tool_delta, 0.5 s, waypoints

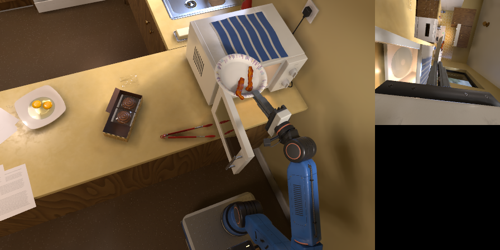R 355 961 593, -45 14 88, -6 -99 13, 4. Camera 1367, 8 90 42, 100 -9 0

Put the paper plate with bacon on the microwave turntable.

R379461454500457506496
